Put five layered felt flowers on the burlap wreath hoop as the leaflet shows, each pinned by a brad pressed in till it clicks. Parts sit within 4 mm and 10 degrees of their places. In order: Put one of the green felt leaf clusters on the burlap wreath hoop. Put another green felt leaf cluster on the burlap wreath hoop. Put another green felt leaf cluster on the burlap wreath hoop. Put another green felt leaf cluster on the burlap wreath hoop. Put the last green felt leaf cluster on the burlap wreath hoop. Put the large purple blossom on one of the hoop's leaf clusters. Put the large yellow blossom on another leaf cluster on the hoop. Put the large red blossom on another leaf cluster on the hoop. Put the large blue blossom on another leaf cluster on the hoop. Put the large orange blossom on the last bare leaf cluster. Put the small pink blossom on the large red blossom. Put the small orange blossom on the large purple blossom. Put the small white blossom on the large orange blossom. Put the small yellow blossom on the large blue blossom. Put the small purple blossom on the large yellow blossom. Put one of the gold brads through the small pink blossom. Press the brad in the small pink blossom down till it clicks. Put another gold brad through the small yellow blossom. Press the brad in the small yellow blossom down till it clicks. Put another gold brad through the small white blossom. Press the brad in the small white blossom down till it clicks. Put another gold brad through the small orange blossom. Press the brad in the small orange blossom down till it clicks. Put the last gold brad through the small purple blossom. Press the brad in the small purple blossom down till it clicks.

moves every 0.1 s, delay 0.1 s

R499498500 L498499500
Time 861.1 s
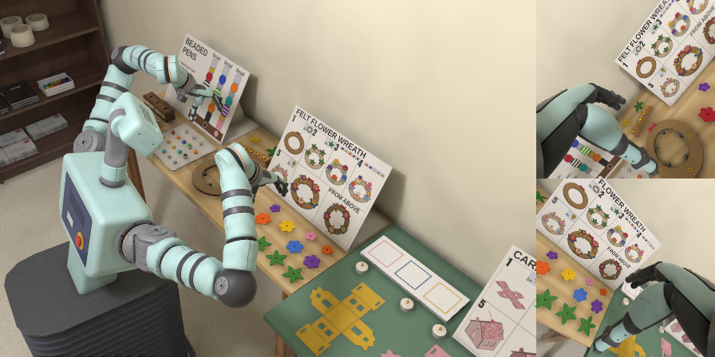C542 R500742499500600500585500552081t513490603i518589604m503590605e482734421 L455732583500600500415500448081t513510603i518411604m503410605e389709626

Lm500501500
L499498500i498500500m500516499
R498499500 L499498500i497500500m500537488
Li496500500m501547468
Li497500500m502536463
Lm501516473
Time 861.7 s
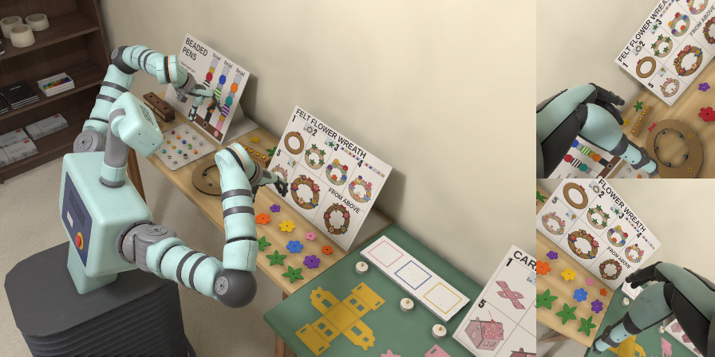C542 R500742499500600500585500552081t513490603i518589604m503590605e482734421 L455732583500600500415500448065t513510603i514411604m504455585e389709626

Li499500500m501504488
Lm500502494
Lm500500496
Rm500499500 Lm500500497
Ri498500500m500484499
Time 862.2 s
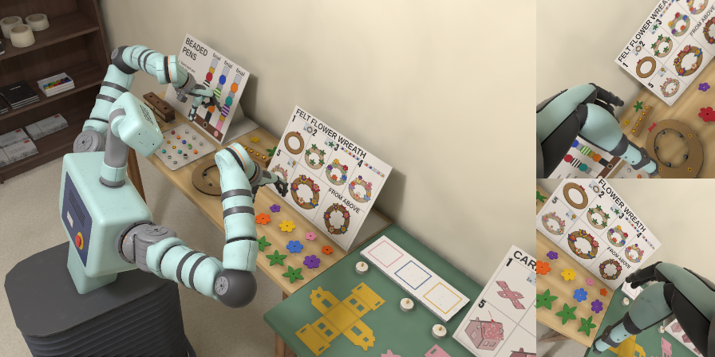C542 R500742499500600500585500552081t513490603i518589604m503590605e482734421 L455732583500600500415500448061t513511603i513411604m505464563e389709626

Ri496500500m500463488
Ri496500500m501453468
Ri497500500m502464463
Rm501484473
Rm501496488
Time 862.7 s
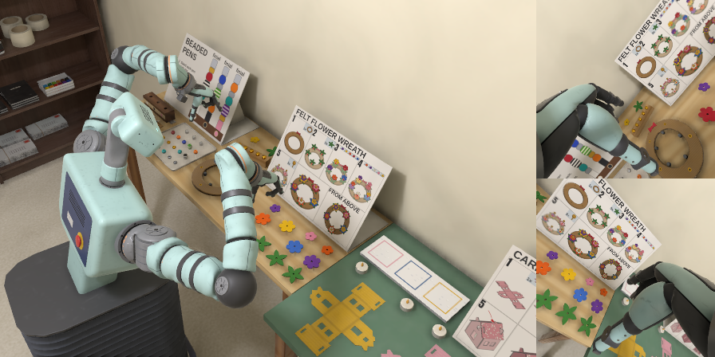C542 R500742499500600500585500552061t513490603i513589604m505538573e482734421 L455732583500600500415500448061t513511603i513411604m505463563e389709626

Rm500498494
Rm500500496
R498494499m500500497e499496500 L498495499e496494498
R497486499500500499500e495485497 L496486498500500499500e488480494
R495477498e493476496 L495477498e484469491
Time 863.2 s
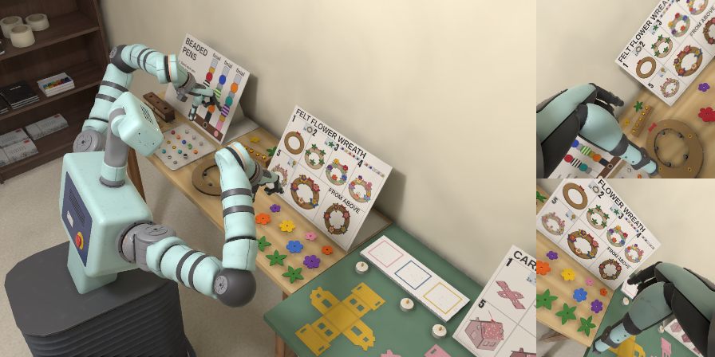C542 R500741499500600500585500552061t513489603i513589604m505537563e481733421 L455731583500600500415500448061t513511603i513411604m505463563e388708625

R495472498501500499500e494472498 L495472499501500499500e486466490
R497472500e496473500 L497472500e489469491
R500477501e497475501 L500477501e492473493
R502481502e497477501 L502482502e494476494
R502485503499500501500e497478500 L503486502499500500500e495478495
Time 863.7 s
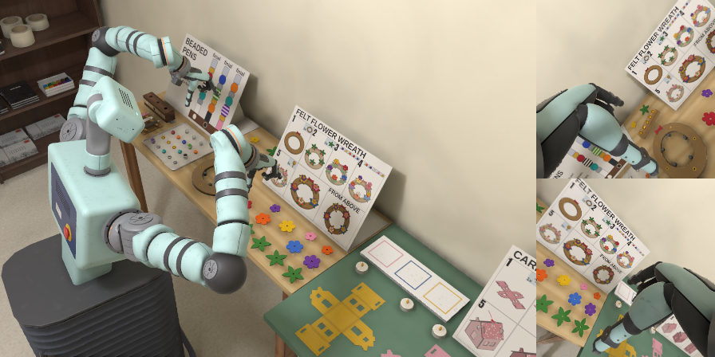C542 R499727498501600501585499552061t513489603i513589604m505537563e477718420 L454717582501600501415501448061t513511603i513411604m505463563e380690620

R501492502e497484499 L501493502499500501500e498484498
R500499501 L500499501e500494500
hold
hold
hold
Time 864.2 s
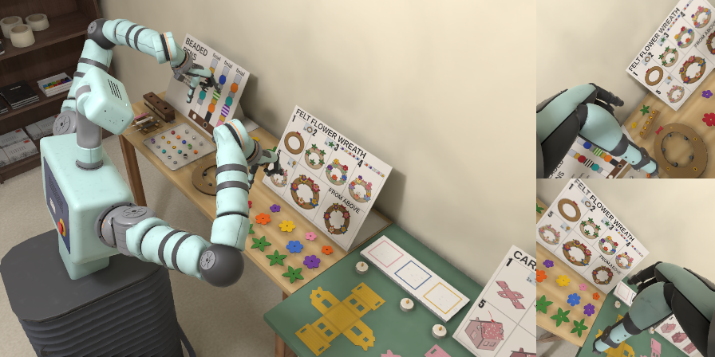C542 R500725499500600500585501552061t513489603i513589604m505537563e476712419 L455715583499600500415499448061t513511603i513411604m505463563e378683619

L497497500
B504497505
B514489516
B526480529
B533474537
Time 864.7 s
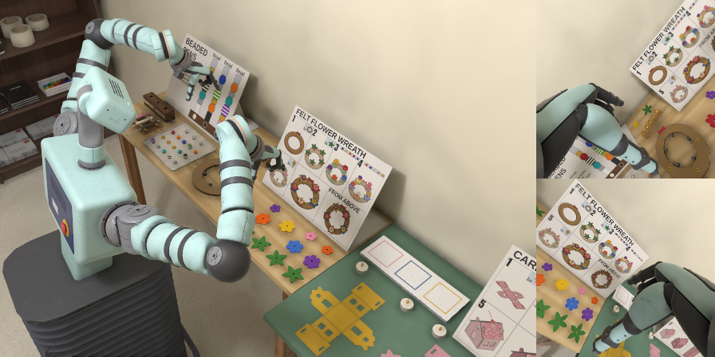C542 R503723503501600500584499555061t513489603i513589604m505537563e482712421 L455714585501600500416500445061t513511603i513411604m505463563e379683618

B534474537
B527479530
L493496499 B515488517
hold
hold
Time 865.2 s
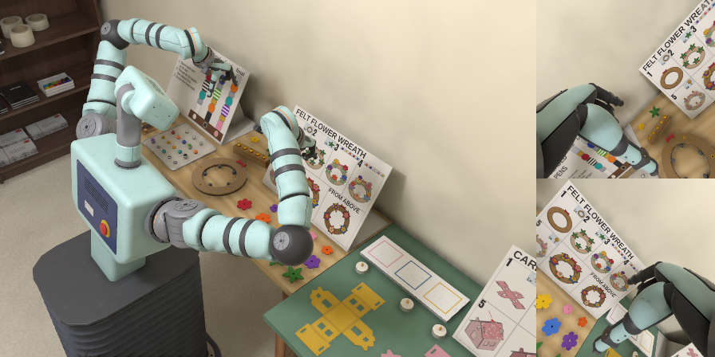C542 R523726515499600500578501563061t513489603i513589604m505537563e509711433 L467715592499600500423499437061t513511603i513411604m505463563e384683617

hold
hold
hold
hold
hold
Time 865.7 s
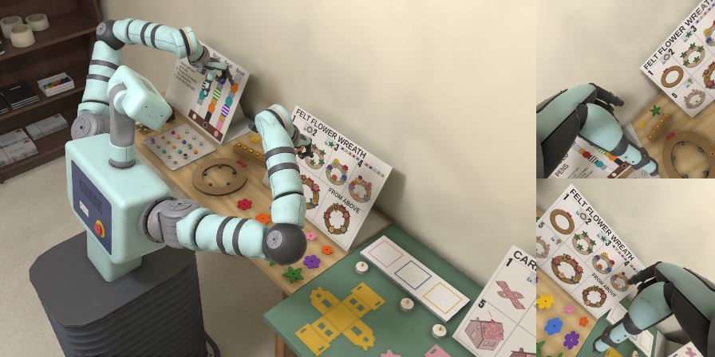C542 R522725515499600500578501563061t513489603i513589604m505537563e509712433 L466715592499600500423499437061t513511603i513411604m505463563e384683617

hold
hold
L499500499i500501500
L503504496500503500500t500494501i500506501
L505509491500506500500t500491500i500510498
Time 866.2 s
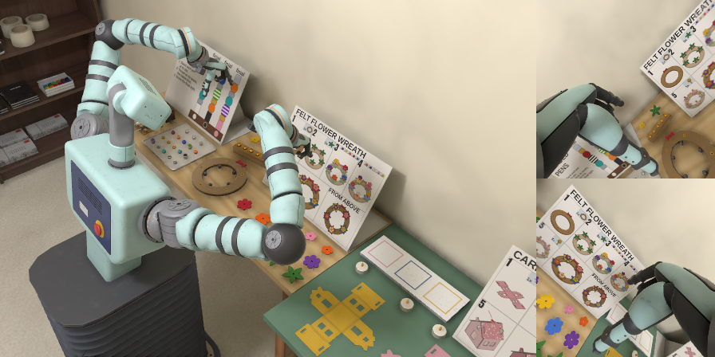C542 R521725515500600500578500563061t513489603i513589604m505537563e508711433 L465715592500600500422500437060t513510603i513412604m505463563e384683617

L507515484500509499500t500488495i500514490
L508520479500512499500t500487488i500513487
L511525474500513499500t500489487i500510489
L515530470499513499500t500493492i500503495
L516532468499513499500t500496496i500502499
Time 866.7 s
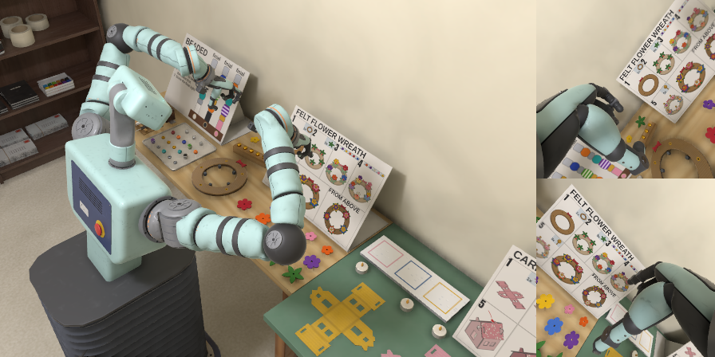C542 R521725515500600500578500563061t513489603i513589604m505537563e508711433 L471727581500600501411501454032t513492593i513432592m505463563e391687618

L516533468500513499500t500501500i500501500
L516533468500513499500t500497500i501505499m500500499
L515533467499513498500t500498499i500501500m500500499
L515534467499513498500m501500500
L516534468499513499500m500500501
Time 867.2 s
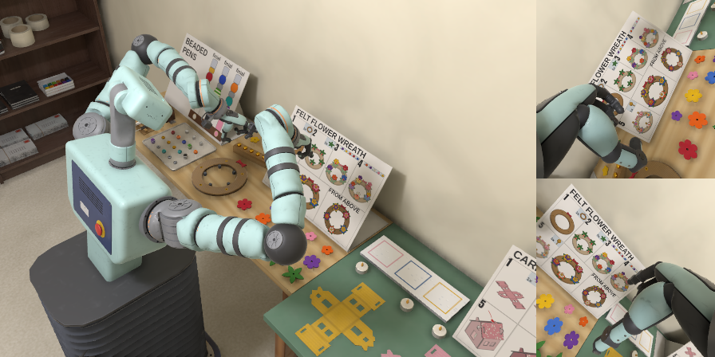C542 R521725515500600500578500563061t513489603i513589604m505537563e508711433 L480746562502600500403502478027t513488591i513435591m505463562e408695617

L516533468499513499500
L516533468500513498500
L516533468500513498500
L516533468499513499500
L516533468499513499500
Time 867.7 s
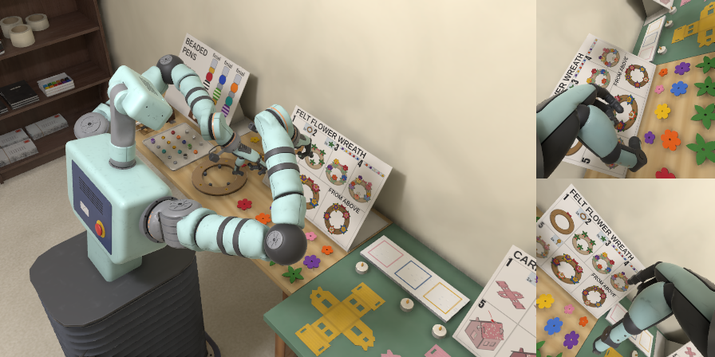C542 R521725515500600500578500563061t513489603i513589604m505537563e508711433 L490765544503600499400503502027t513488590i513434591m505463563e426709610

L516534468500513498500
L516534468500513498500
L516533468499513498500
L516533468499513498500
L516534469500513498500
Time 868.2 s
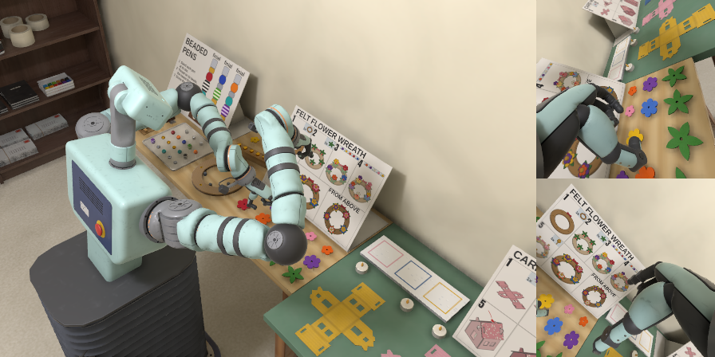C542 R521725515500600500578500563061t513489603i513589604m505537563e509711433 L499784526503600498404504527027t513488590i513434591m505463563e439727600

L516534470500513498500
L514535472500513498500
L511532478499513498500
L508528484499512498500
L505522491500510498500
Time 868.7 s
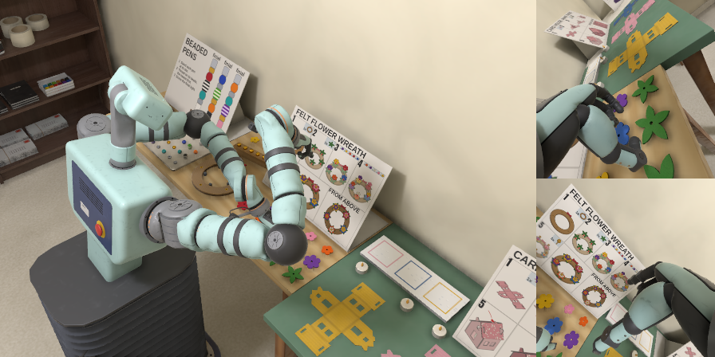C542 R521725515500600500578500563061t513489603i513589604m505537563e509711433 L507803511504600497414505550027t513488590i513434591m505463563e445743586

L502516496500508499500
L500508499500505499500
hold
hold
hold
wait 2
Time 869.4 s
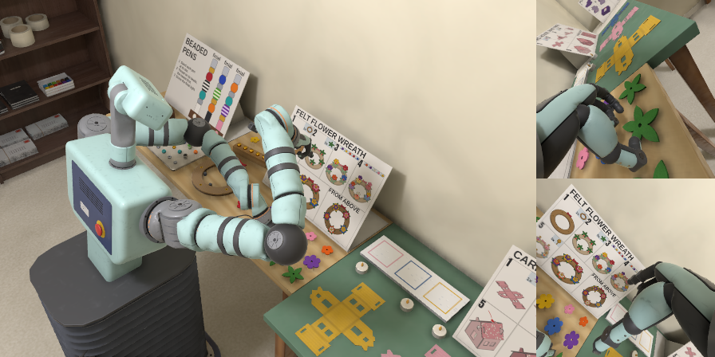C542 R521725515500600500578500563061t513489603i513589604m505537563e509711433 L508810509506600496420507559027t513488590i513434591m505463563e445749583

L498497501
hold
hold
hold
L499502500t500503501i500497500
L500505500
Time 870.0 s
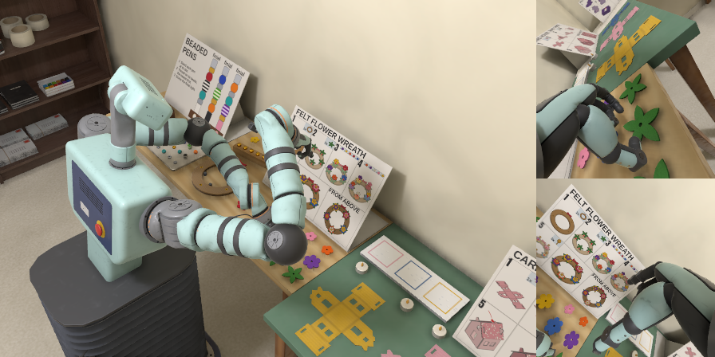C542 R521725515500600500578500563061t513489603i513589604m505537563e509711433 L508809509506600496419507559027t513488590i513434591m505463563e445749583

L501506500
L501506500500500500500
L500507500
L499507500
L498506500
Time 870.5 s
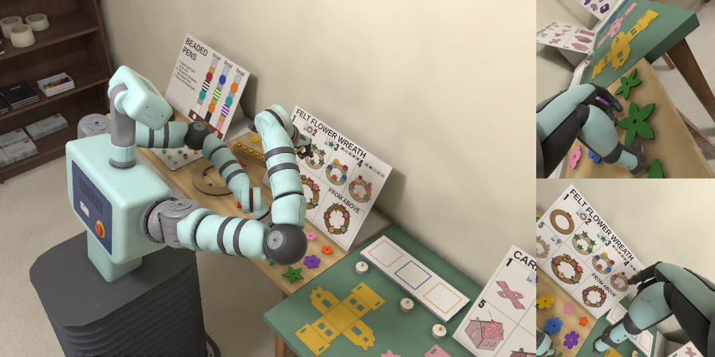C542 R521725515500600500578500563061t513489603i513589604m505537563e509711433 L509814509505600496419506559031t513491591i513431591m505463563e445752582

L498505500
L498505500t499500500
hold
hold
hold
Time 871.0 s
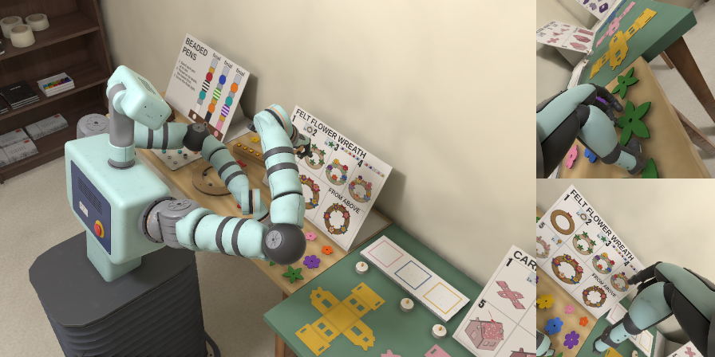C542 R521725515500600500578500563061t513489603i513589604m505537563e509711433 L509815509505600496419506559030t512489591i513431591m505463563e445753581

L500503501t501499500i500502500
L500502501t501497500m500500499
Lm500500497
Lt501497500i500502500
Lt501497500m500500497
Lt501497500
Lt501497500
hold
Lt500497500i500501500
hold
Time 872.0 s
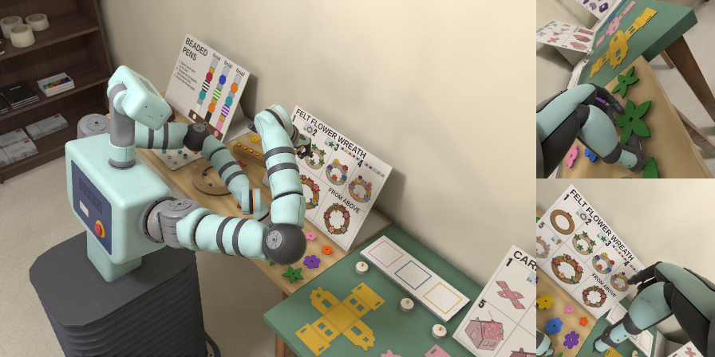C542 R521725515500600500578500563061t513489603i513589604m505537563e509712433 L509815509505600496419506559025t513487590i513435591m505463559e445753581

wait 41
L499500500
L499496500
L499491500t501498500
L498485501500499500500
L496481505500498500500
L494478515500497500500t501498500i501505500m500500504
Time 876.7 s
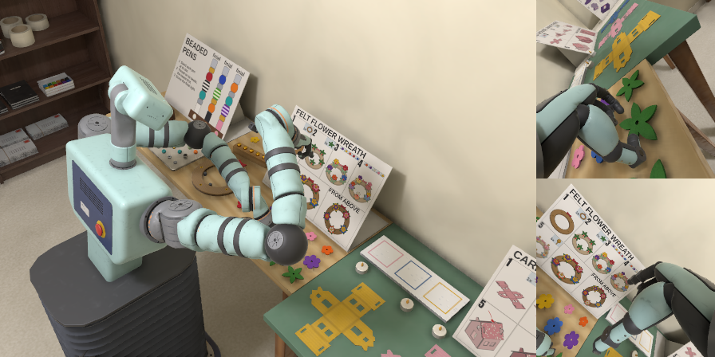C542 R521725515500600500578500563061t513489603i513589604m505537563e509711433 L509811509505600496419506558023t513484590i513435592m505463559e445751582

L491478524500496500500t500497500e494483524
L488484534500496500500i500505500m500500503e489485531
L486489542500496500500i500505500
L485494545500496501500t500498500i500505500
L485498545500496501500t501498500i501505500
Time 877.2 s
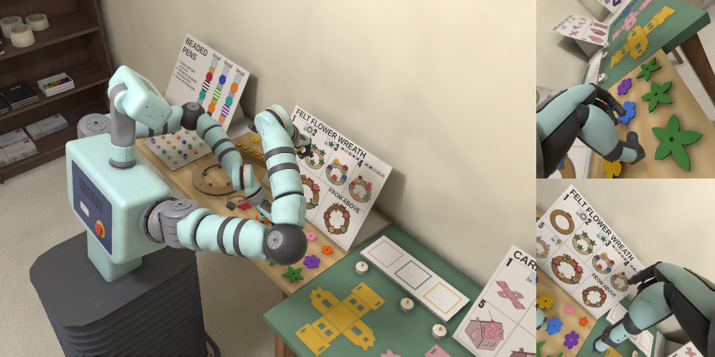C542 R521725515500600500578500563061t513489603i513589604m505537563e509711433 L504803527506600497415507552016t514481590i514442592m505463562e440744597

L485499545500496501500t501497500i501505500
L485499545500495501500t501497500i501505500
L484499545500495500500t500497500i500505500
L484499546501496500500t500497500i500505500
L485499546501496501500t500496500i500505500
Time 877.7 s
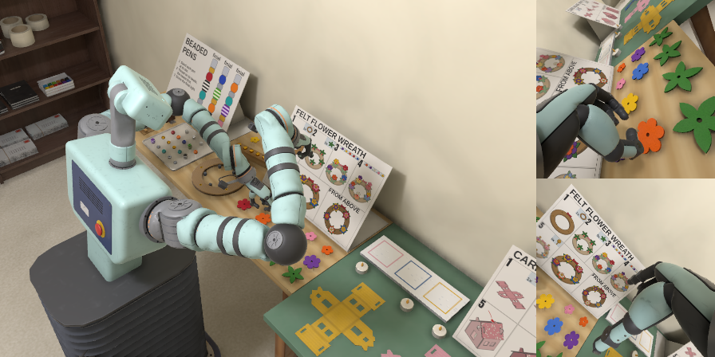C542 R521725515500600500578500563061t513489603i513589604m505537563e508711433 L496802552507600497411507544008t515477590i515449592m505463562e427742616

L485500545500496501500t500496500i501505500
L485499545500496500500t500496500i501505500e471491520
L485499545500496500500t500497500i501505499
L485498545500496501500t500497500
L485499544500496501500t500496500
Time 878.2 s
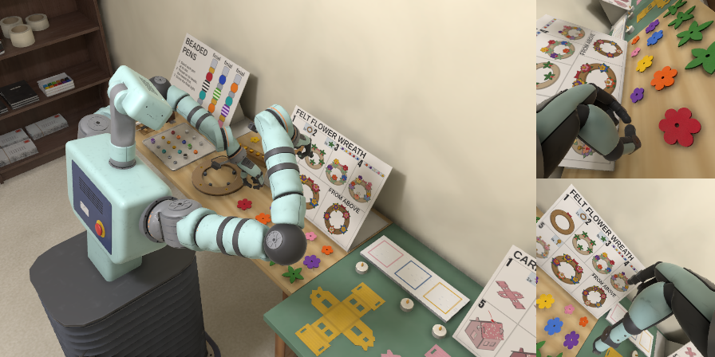C542 R521725515500600500578500563061t513489603i513589604m505537563e508711432 L489802577506600497407507537000t515472590i516456592m505463562e410738628

L485499544500495500500t500496500i500501500
L485499544501495500500t500495500
L486498540501496500500t500495500
L488498535500496500500t500495500
L491499527500496501500t500499499i500502499
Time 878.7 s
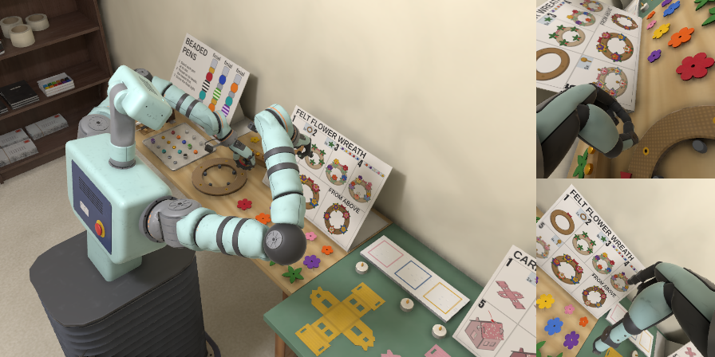C542 R521725515500600500578500563061t513489603i513589604m505537563e508711432 L482802601507600498405507529000t514466591i516457592m505463562e394735635

L493499519t500499498i500503498m500500498
L496499510500499500500m500500497
L498499502
Lm500500498
hold
hold
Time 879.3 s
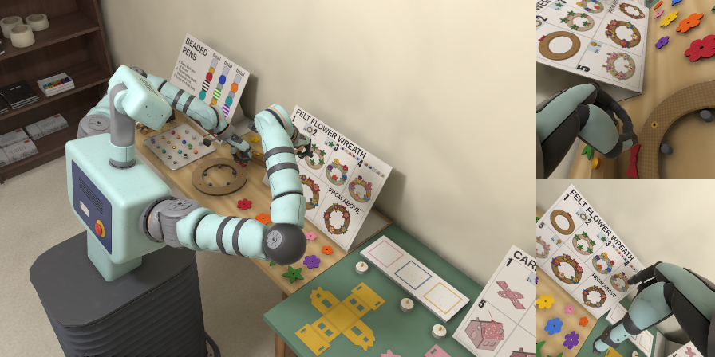C542 R521725515500600500578500563061t513489603i513589604m505537563e508711433 L480802608506600498404506526000t514467590i516458591m505463559e389734636

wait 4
Lt501500500i500499500
Lt500508501i499490501m500500501
Lt498516502i497480501m500500502
Lt498517500i497478500m500501503
Lt499514500m500500502
Lt500509500m500500502
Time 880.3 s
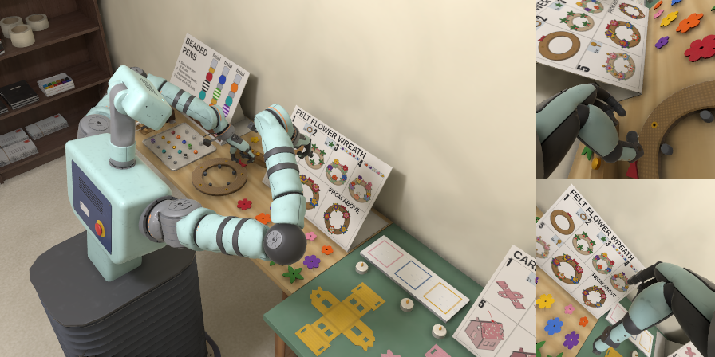C542 R521725515500600500578500563061t513489603i513589604m505537563e508711433 L480802608506600498404506526019t513482591i513438592m505464561e389734636

L500498499t500504500
Lt500502499
L499499499
hold
hold
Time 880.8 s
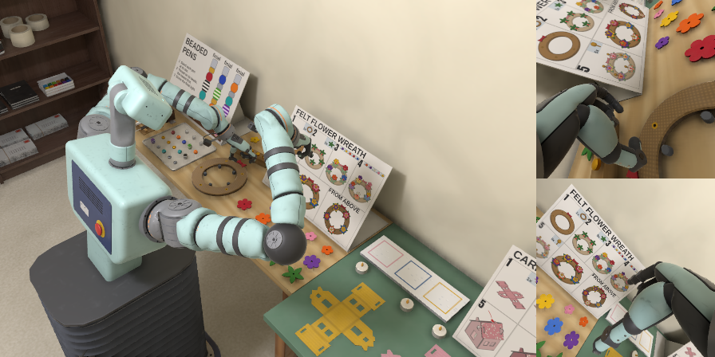C542 R521725515500600500578500563061t513489603i513589604m505537563e508711433 L480802608506600498404506526027t513488590i513433591m505464563e390734636

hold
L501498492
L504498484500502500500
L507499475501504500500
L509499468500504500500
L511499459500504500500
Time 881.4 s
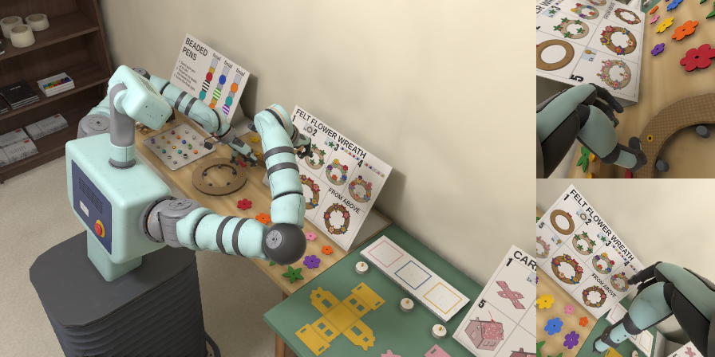C542 R521725515500600500578500563061t513489603i513589604m505537563e508711433 L482802601506600498405506529027t513488590i513433591m505464563e393734635

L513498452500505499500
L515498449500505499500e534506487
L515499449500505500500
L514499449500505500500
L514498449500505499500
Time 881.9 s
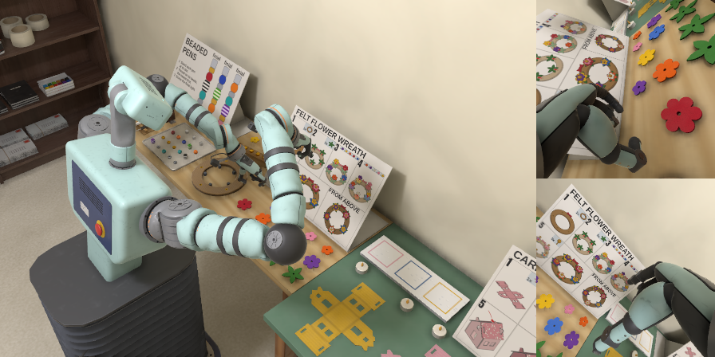C542 R521725515500600500578500563061t513489603i513589604m505537563e509712433 L490803576505600498408506538027t513488590i513433591m505464563e410738628

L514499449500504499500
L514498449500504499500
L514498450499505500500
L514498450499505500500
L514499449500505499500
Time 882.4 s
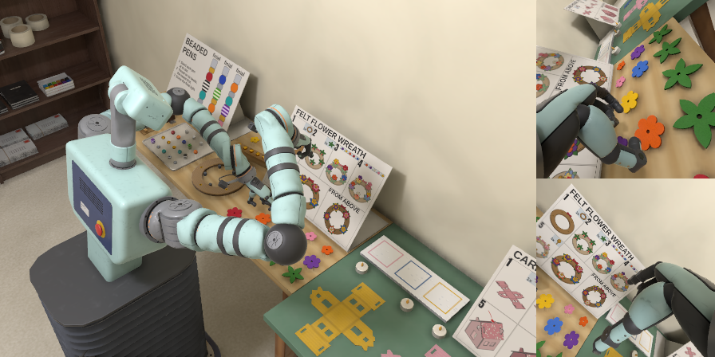C542 R521725515500600500578500563061t513489603i513589604m505537563e509712433 L498803547505600497411506546027t513488590i513433591m505464563e428742614

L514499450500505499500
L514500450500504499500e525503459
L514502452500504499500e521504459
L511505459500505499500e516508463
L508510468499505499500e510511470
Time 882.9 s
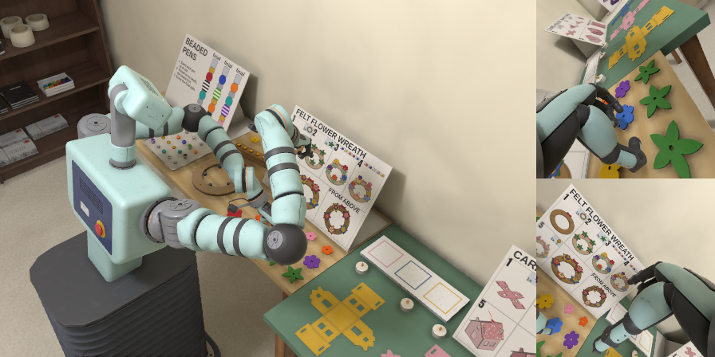C542 R521725515500600500578500563061t513489603i513589604m505537563e509711433 L506804519505600497416505553027t513488590i513433591m505464563e443744592

L505512481499504499500
L502512491500503499500
L500507497
hold
hold
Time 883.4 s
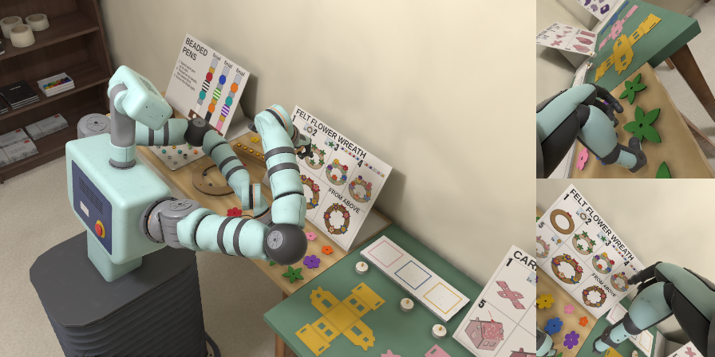C542 R521725515500600500578500563061t513489603i513589604m505537563e509711433 L509810509505600497419506559027t513488590i513433591m505464563e446748582

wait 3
L499498501
hold
hold
L498499501
hold
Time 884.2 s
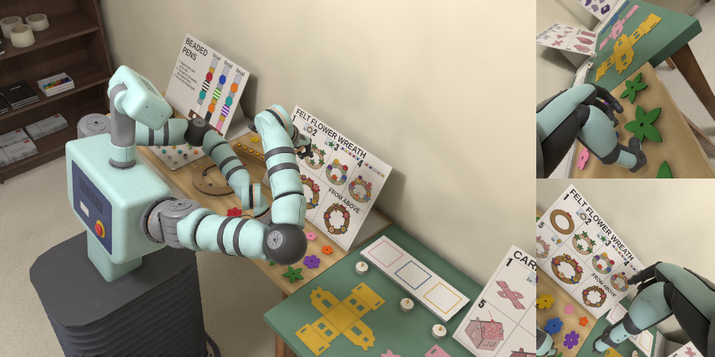C542 R521725515500600500578500563061t513489603i513589604m505537563e509711433 L509810509505600497419506559027t513488590i513433591m505464563e446748582

L498501500
L498507499499500500500
L499510500
L499509500
L498506500
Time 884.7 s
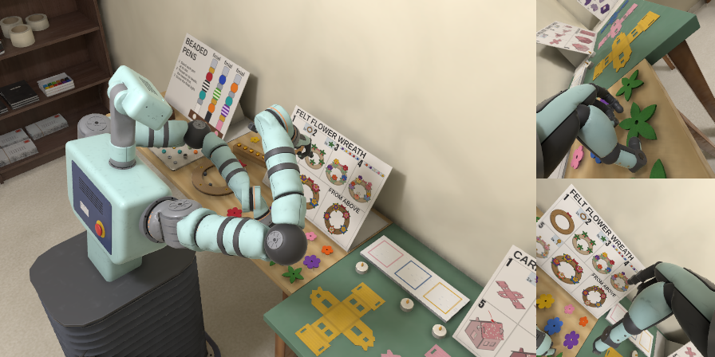C542 R521725515500600500578500563061t513489603i513589604m505537563e509711433 L509813509505600496419506559027t513488590i513433591m505464563e445751582

L498504500
L498502500
hold
L499501500t501498500i501503500
Lt501496500i501505500
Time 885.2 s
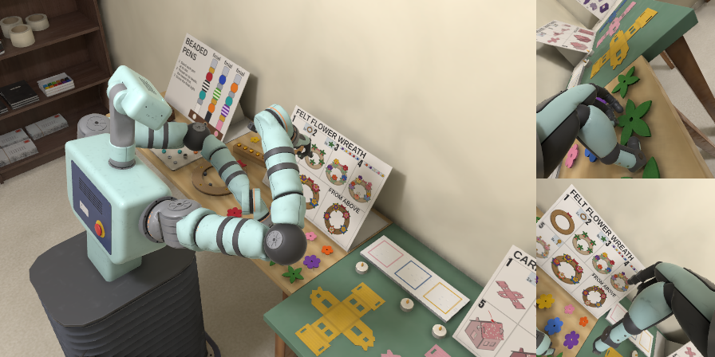C542 R521725515500600500578500563061t513489603i513589604m505537563e509711433 L509815509505600496419506559027t512488590i513433591m505464563e445752581

hold
Li500505500
Lt501497500i500505500
Li501505500
Lt501497501i501505500
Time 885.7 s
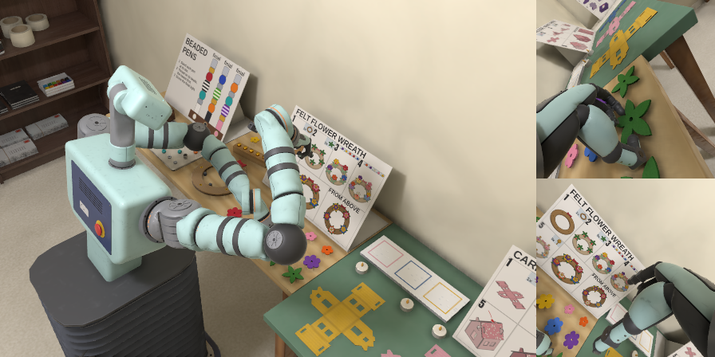C542 R521725515500600500578500563061t513489603i513589604m505537563e509711433 L509815509505600496419506559021t513485590i514440592m505464563e445752581

Lt500500501i500501500m500500499
Lm500500498
Li500500499m500500497
Lt500498500i500503499
hold
